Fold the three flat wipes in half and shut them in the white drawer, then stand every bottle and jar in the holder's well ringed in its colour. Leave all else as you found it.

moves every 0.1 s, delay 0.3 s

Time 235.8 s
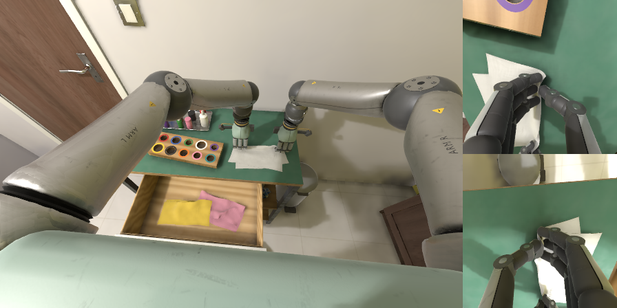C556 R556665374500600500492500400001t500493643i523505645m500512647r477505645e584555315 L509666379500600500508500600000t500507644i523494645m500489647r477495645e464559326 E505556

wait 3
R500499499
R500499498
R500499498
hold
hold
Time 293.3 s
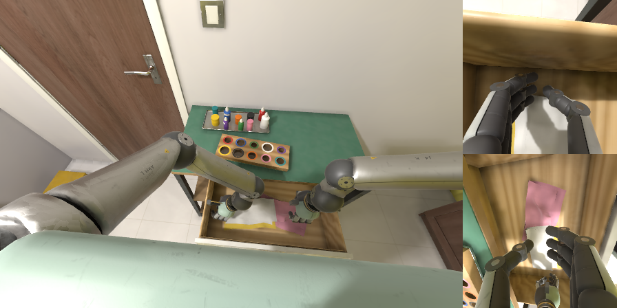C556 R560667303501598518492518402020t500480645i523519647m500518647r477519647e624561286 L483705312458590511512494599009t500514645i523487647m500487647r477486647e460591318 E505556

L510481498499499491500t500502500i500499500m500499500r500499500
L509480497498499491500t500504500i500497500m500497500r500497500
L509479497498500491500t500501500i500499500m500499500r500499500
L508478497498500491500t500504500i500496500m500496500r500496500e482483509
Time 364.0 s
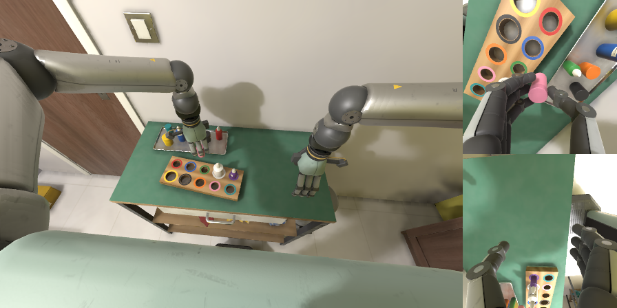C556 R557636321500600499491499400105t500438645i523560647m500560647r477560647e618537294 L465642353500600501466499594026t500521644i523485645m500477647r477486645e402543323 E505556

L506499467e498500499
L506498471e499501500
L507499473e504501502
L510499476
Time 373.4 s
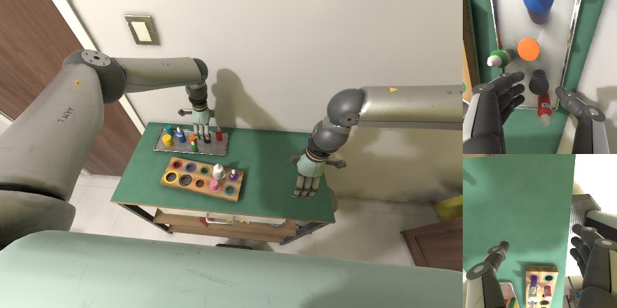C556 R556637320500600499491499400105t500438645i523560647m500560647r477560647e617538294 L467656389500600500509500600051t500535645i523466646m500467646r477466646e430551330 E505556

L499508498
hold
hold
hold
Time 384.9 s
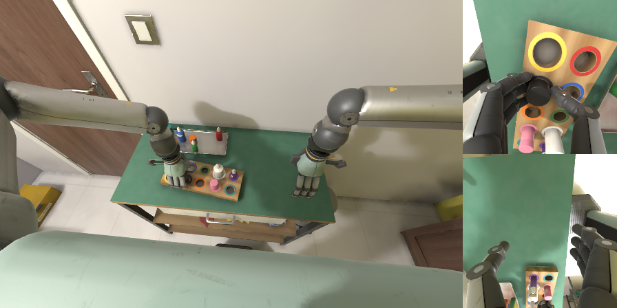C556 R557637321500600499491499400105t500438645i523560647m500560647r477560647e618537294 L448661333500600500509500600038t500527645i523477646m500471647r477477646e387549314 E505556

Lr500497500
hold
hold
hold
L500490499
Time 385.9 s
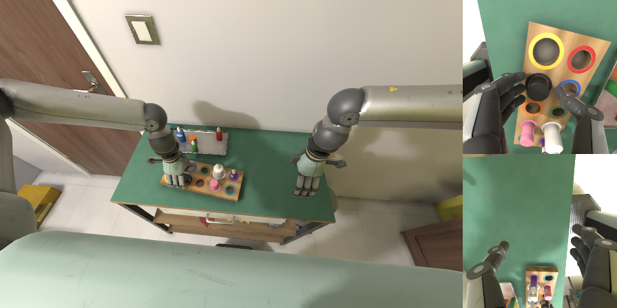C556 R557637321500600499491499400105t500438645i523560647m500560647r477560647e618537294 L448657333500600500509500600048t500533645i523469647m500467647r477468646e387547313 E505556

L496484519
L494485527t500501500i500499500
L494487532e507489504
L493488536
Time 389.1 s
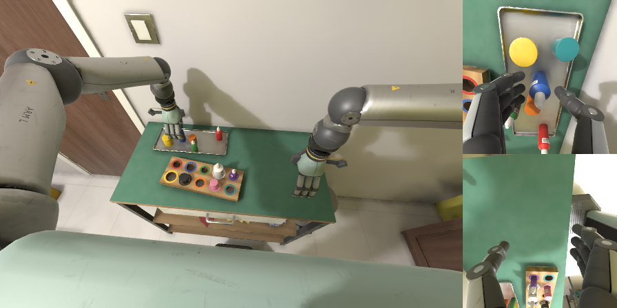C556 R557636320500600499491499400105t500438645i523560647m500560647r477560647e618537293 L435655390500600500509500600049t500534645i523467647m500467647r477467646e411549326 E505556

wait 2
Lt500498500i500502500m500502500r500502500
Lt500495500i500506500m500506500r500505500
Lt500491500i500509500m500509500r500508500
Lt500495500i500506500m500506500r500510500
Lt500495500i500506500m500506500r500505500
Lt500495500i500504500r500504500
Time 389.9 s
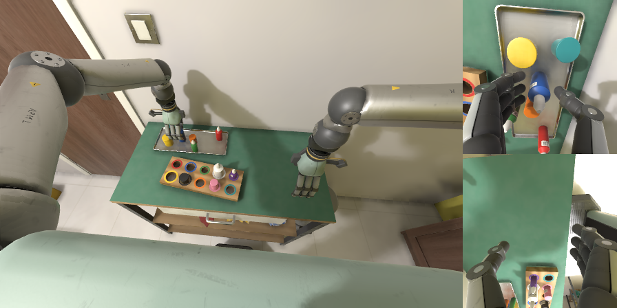C556 R557636321500600499491499400105t500438645i523560647m500560647r477560647e618537293 L436656390500600500509500600046t500533645i523469647m500469647r477469646e411549326 E505556

Lt500496499i500502499m500503499r500500499
Lt500494498i500503499m500504499r500502499
Lt500492497i500503498m500505498r500502499
Lt500493498i500503499m500506498
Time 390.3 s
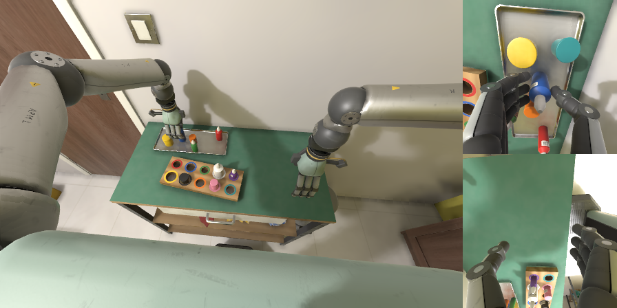C556 R557636321500600499491499400105t500438645i523560647m500560647r477560647e618537294 L436656390500600500509500600033t500526645i523477647m500476647r477477646e411549326 E505556

Lt500493498i500503500m500507498r500503500
Lt500494499m500508498r500502500
Lm500509498
Lr500501500
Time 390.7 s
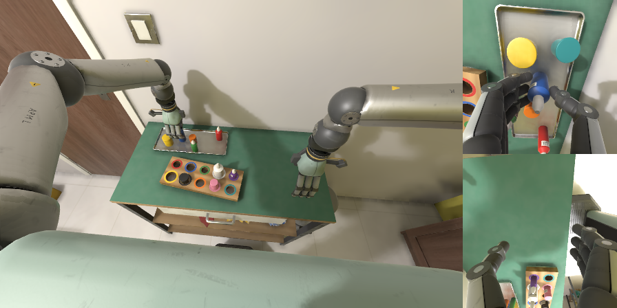C556 R557636320500600499491499400105t500438645i523560647m500560647r477560647e618537293 L436656390500600500509500600031t500524644i523480645m500475647r477478645e411549326 E505556

Lt500494499i500501500r500501500
hold
hold
L500493498
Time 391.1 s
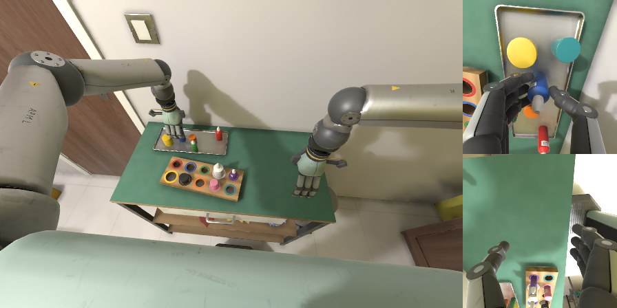C556 R557636320500600499491499400105t500438645i523560647m500560647r477560647e618537293 L436656390500600500509500600030t500523644i523482646m500475647r477481645e411549326 E505556

L500488498t500495499m500508499
L500484499t500496499i500499500
L500482499t500497499m500507498r500499500
L500482499t500498499m500507498
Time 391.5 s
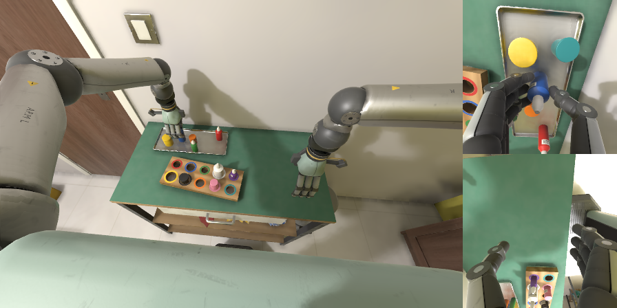C556 R557636320500600499491499400105t500438645i523560647m500560647r477560647e618537293 L436655389500600500509500600030t500523645i523482646m500475647r477481645e411549326 E505556

L500484497i500499501r500498501
L500486493
L501489486t500495499m500508498r500500501
L501490477i500501499r500501500
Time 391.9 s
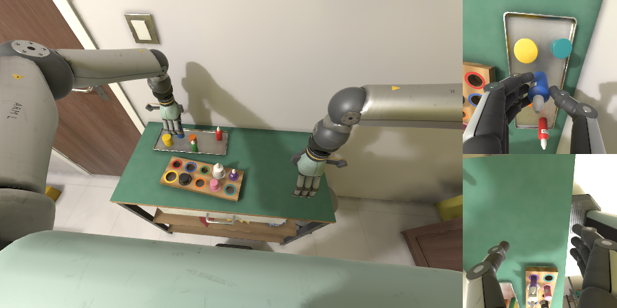C556 R557636320500600499491499400105t500438645i523560647m500560647r477560647e618537293 L436648389500600500509500600031t500524645i523482646m500475647r477480645e409545326 E505556

L502490470
L503492467m500506498
L504494467t500496499i500499500m500506499e482494490
L507497468e485494491
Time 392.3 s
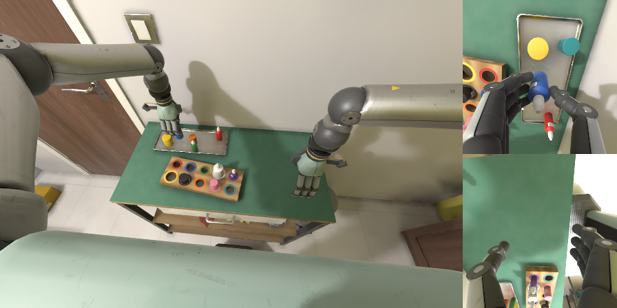C556 R557636320500600499491499400105t500438645i523560647m500560647r477560647e618537293 L436643382500600500509500600031t500524645i523481646m500476647r477480646e403541323 E505556

L510498469
L512500469t500497499m500507498
L515499469
L516499471
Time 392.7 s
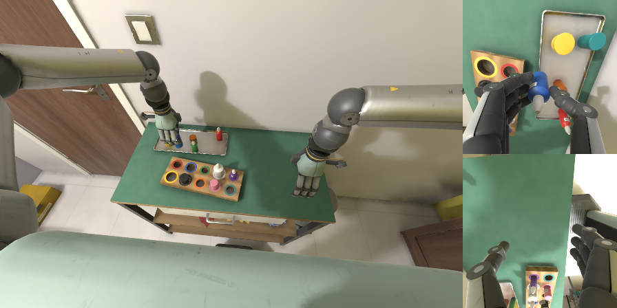C556 R557637321500600499491499400105t500438645i523560647m500560647r477560647e618537294 L439642367500600500509500600031t500524645i523481646m500475647r477480646e393538317 E505556

L515499474
L516501475499500499500t500495499m500507498
L517503478
L514504483i500501500
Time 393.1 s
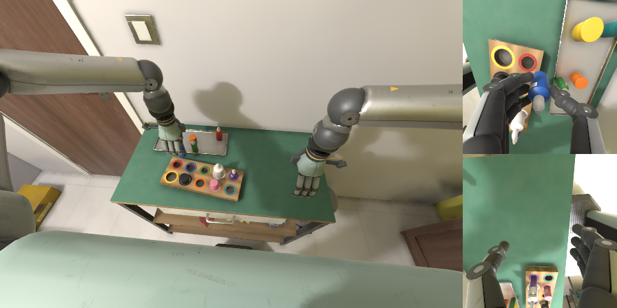C556 R557637321500600499491499400105t500438645i523560647m500560647r477560647e618537294 L444642357500600500509500600031t500525645i523481646m500476647r477480646e391538316 E505556

L511505487
L506507493
L502508497m500506499
L499508499t500496499i500499500
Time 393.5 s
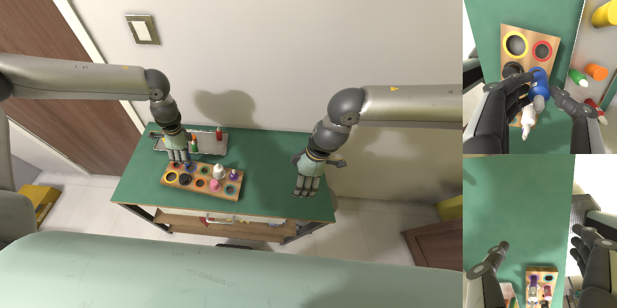C556 R557637321500600499491499400105t500438645i523560647m500560647r477560647e618537294 L451644348500600500509500600031t500524645i523481646m500476647r477480646e391539316 E505556

L499506500
L500503500t500497499
L500501499r500499500
hold
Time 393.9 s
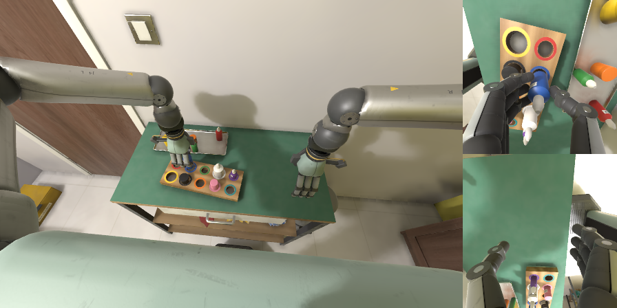C556 R557637321500600499491499400105t500438645i523560647m500560647r477560647e618537294 L452648348500600500509500600031t500524645i523481646m500475647r477480646e392542317 E505556

Lm500507498
hold
Lt500496499r500501500
Lt500495499m500507498
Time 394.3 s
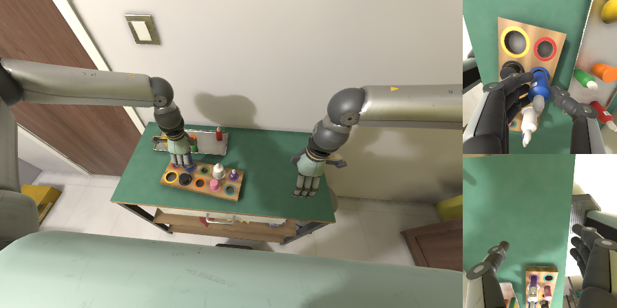C556 R557637321500600499491499400105t500438645i523560647m500560647r477560647e618537294 L452649348500600500509500600031t500525645i523481646m500476647r477479646e392542317 E505556

Li500501500
hold
L500500499
L500501498
L501502497t500496499i500499500m500506498
L501502497r500499500e503499502
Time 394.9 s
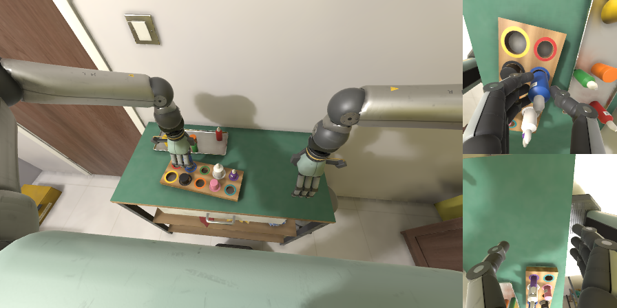C556 R557637321500600499491499400105t500438645i523560647m500560647r477560647e618537294 L452649348500600500509500600031t500524645i523482646m500476647r477480646e392542317 E505556

L501502498t500497499
Lm500506499
L500500499t500496499m500507498
Lt500495499i500501500r500501500
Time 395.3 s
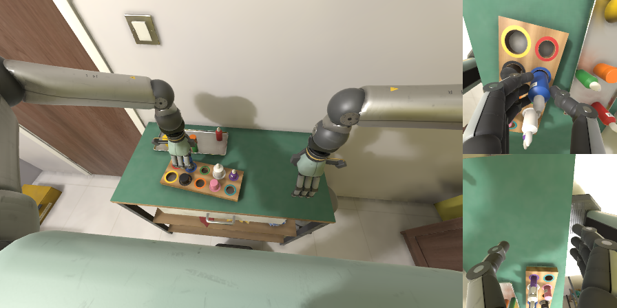C556 R557637321500600499491499400105t500438645i523560647m500560647r477560647e618538294 L452650347500600500509500600031t500524645i523481646m500476647r477480646e393543318 E505556

Lt500494499
Lm500507498
hold
Lt500496499m500506499
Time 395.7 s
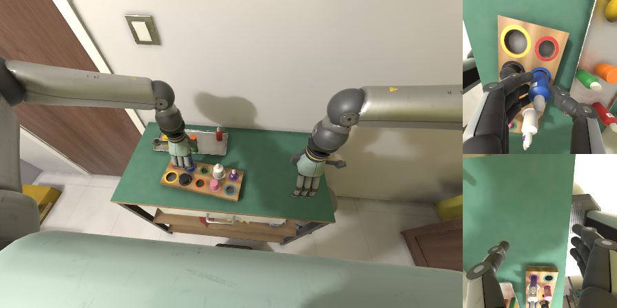C556 R557637321500600499491499400105t500438645i523560647m500560647r477560647e618537294 L452651347500600500509500600031t500524645i523481646m500476647r477480646e393543318 E505556

Lt500497499i500499500r500499500
Lt500498499
Li500498501m500505499r500498500
Lt500498500
L500499500t500497499m500506498r500499500
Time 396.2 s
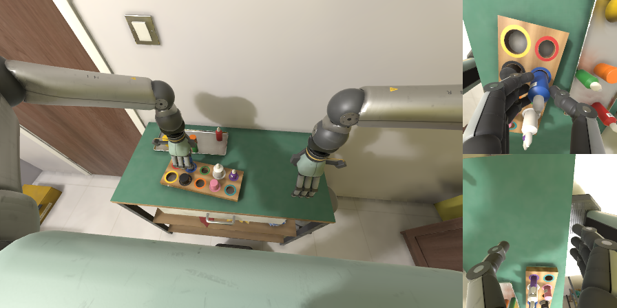C556 R557637321500600499491499400105t500438645i523560647m500560647r477560647e618537294 L452651347500600500509500600031t500524645i523481646m500475647r477480646e393543318 E505556

L500500500t500495499i500501500m500507498r500501500
L500501499
L500502499
L500502499t500496499m500506499
L500502499m500505499
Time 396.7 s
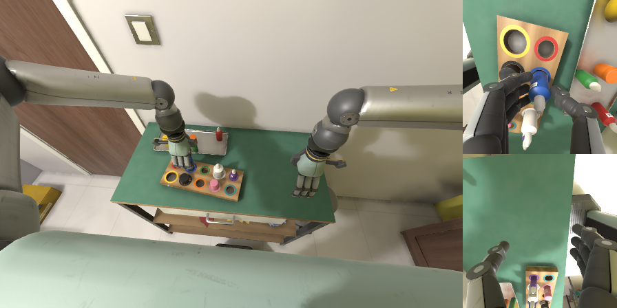C556 R557637321500600499491499400105t500438645i523560647m500560647r477560647e618537294 L452651347500600500509500600031t500525645i523480647m500476647r477479646e393543318 E505556

L500502499t500497499
Li500499500r500499500
Lt500498499
Lm500505499
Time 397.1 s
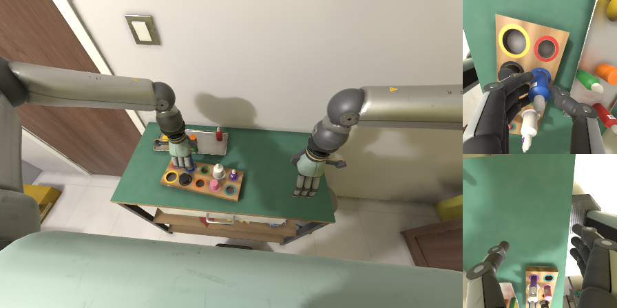C556 R557637321500600499491499400105t500438645i523560647m500560647r477560647e618537294 L452652347500600500509500600031t500525645i523481646m500476647r477480646e394544318 E505556

Lt500497499m500506499
Lt500495499i500501500r500501500
Lt500494498i500502499m500507498
hold
L500501499t500495499
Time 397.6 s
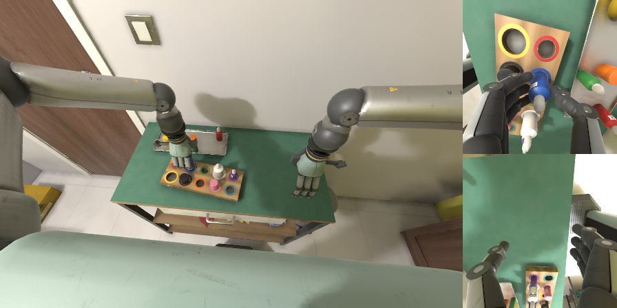C556 R557637321500600499491499400105t500438645i523560647m500560647r477560647e618537294 L452653347500600500509500600031t500525645i523480647m500476647r477479646e394544318 E505556

L500503499m500506498
L500504499m500507498
L500505499
L500505499m500506499
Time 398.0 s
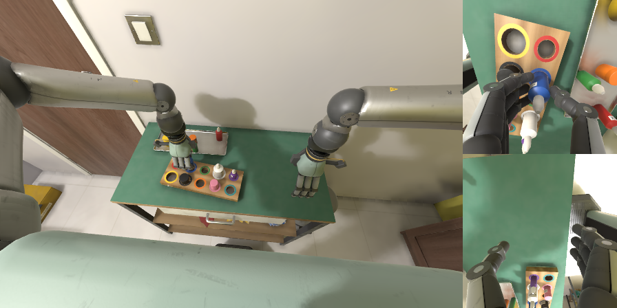C556 R557637321500600499491499400105t500438645i523560647m500560647r477560647e618537294 L452653347500600500509500600031t500524645i523482646m500476647r477480646e394544318 E505556

L500504499t500496499i500499501
L500503499
L500503499t500497499
hold
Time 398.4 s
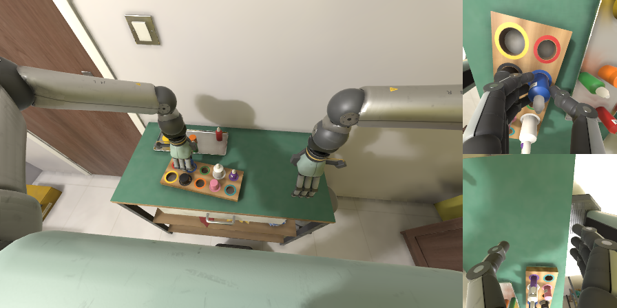C556 R557637321500600499491499400105t500438645i523560647m500560647r477560647e618537294 L452656347500600500509500600031t500524645i523481646m500475647r477480646e394546319 E505556

Lt500498500r500499500
Lm500505499
hold
Lt500497499
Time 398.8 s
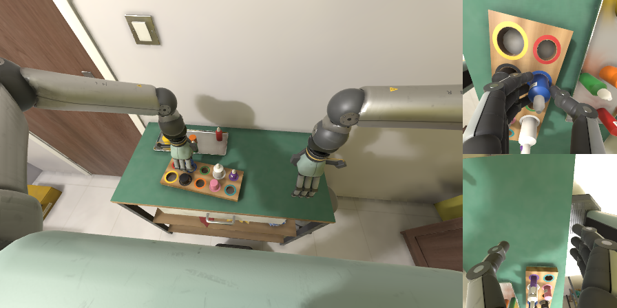C556 R557637321500600499491499400105t500438645i523560647m500560647r477560647e618537294 L452657347500600500509500600031t500525645i523480647m500476647r477480646e394546319 E505556

Li500499500
Lt500498499m500503499
Lt500499500i500499500m500501500
Lt500501500m500499500
Lr500499500
Lt500501500i500499500m500499500r500498500
Lt500502500m500499500
Lt500504500i500496500m500497500r500496500
Lt500507500i500491500m500494500r500493500
Lt500505500i500491500m500495499r500493500
hold
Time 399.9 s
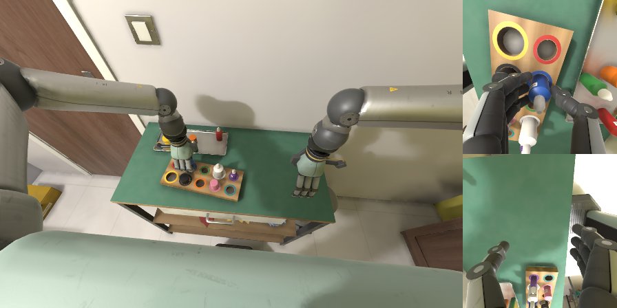C556 R557637321500600499491499400105t500438645i523560647m500560647r477560647e618537294 L452657347500600500509500600035t500527645i523479647m500474648r477477646e394546319 E505556

Lr500497500
hold
hold
hold
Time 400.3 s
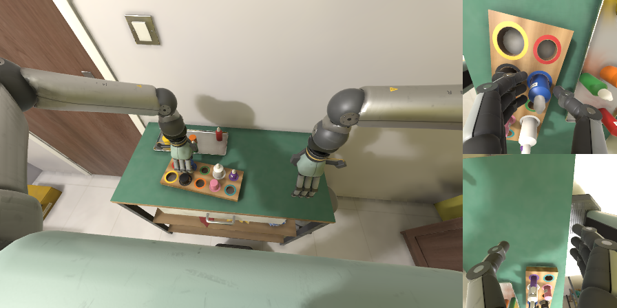C556 R557637321500600499491499400105t500438645i523560647m500560647r477560647e618537294 L452657347500600500509500600045t500532645i523470647m500469647r477470646e394546319 E505556

L500492499
L500483499
L500478499
L499476499
L500478499
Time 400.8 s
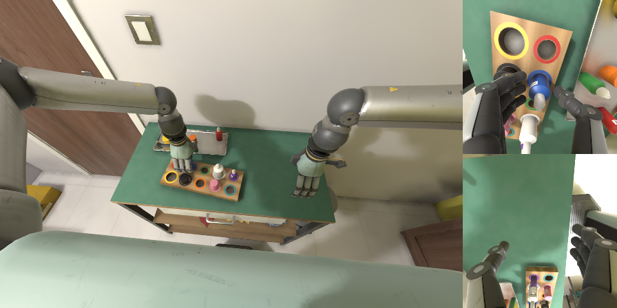C556 R557637321500600499491499400105t500438645i523560647m500560647r477560647e618537294 L452653347500600500509500600046t500532645i523469647m500469647r477470646e394545318 E505556

L500482500m500501500
L501486508500503500500e506490502
L501490518500507500500t500499500i500501500r500501500
L502494527501510500500
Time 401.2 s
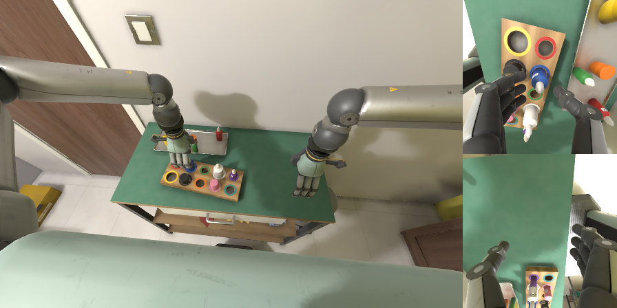C556 R557637321500600499491499400105t500438645i523560647m500560647r477560647e618537294 L452645347500600500509500600046t500532645i523469647m500469647r477470646e392541317 E505556

L502497533501512500500m500501500
L502501535500514501500
L502505533500514501500i500501500m500501500
L502507529501512500500
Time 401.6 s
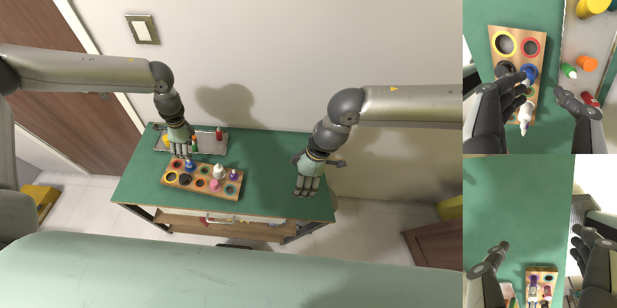C556 R557637321500600499491499400105t500438645i523560647m500560647r477560647e618537294 L453641359501600500523500597044t500532645i523470647m500470647r477470646e397537319 E505556

L501507524501510500500
L500504513501506500500
hold
hold
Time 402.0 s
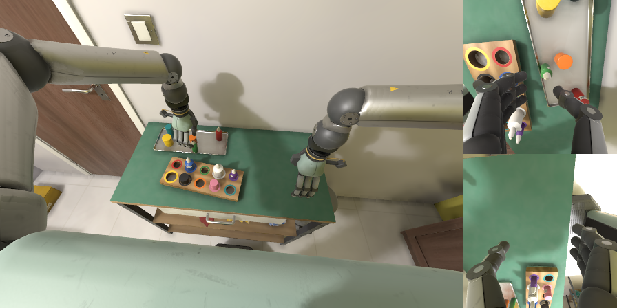C556 R556637321500600499491499400105t500438645i523560647m500560647r477560647e617537294 L454644371500600500539500592043t500532645i523471647m500470647r477470646e404538323 E505556

hold
hold
hold
L499506500
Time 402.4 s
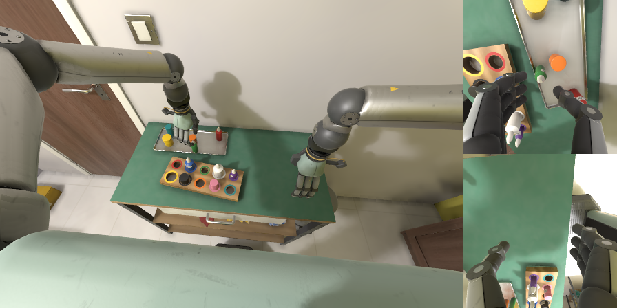C556 R557637321500600499491499400105t500438645i523560647m500560647r477560647e618537294 L454644373500600500542500591043t500532645i523471647m500470647r477470646e407539324 E505556

L499513501
L499517501
L499518500
L500517500
L500515499e507508503
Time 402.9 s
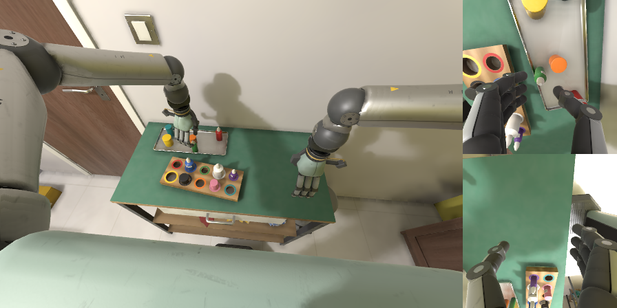C556 R557637321500600499491499400105t500438645i523560647m500560647r477560647e618537294 L454648374500600500542500591043t500532645i523471647m500470647r477470646e408542325 E505556

L499514499e507505503
L499512499e507508502
L500510499
L500508499
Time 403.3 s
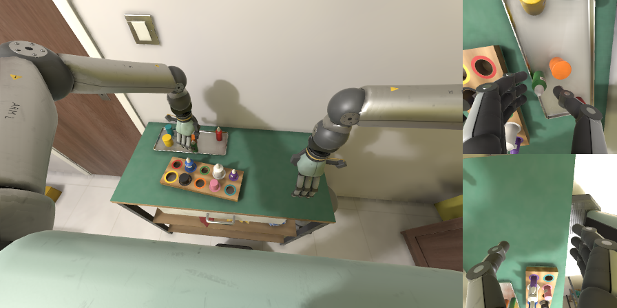C556 R557637321500600499491499400105t500438645i523560647m500560647r477560647e618537294 L453656374500600500542500591043t500532645i523471647m500470647r477470646e410545326 E505556

hold
hold
hold
hold
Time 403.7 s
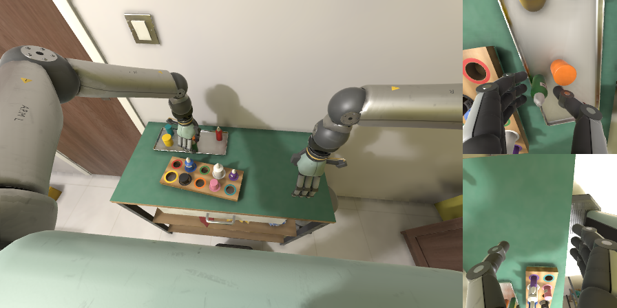C556 R557637321500600499491499400105t500438645i523560647m500560647r477560647e618537294 L454660374500600500542500591043t500532645i523471647m500470647r477470646e410547326 E505556

Lt500497500i500502500m500502500r500501500
Lt500494500i500506500m500505500r500505500
Lt500491500i500509500m500508500r500508500
Lt500494499i500505500m500510500r500511500
Lt500494500i500505500m500505500r500504500
Lt500495500i500504500m500505500r500505500
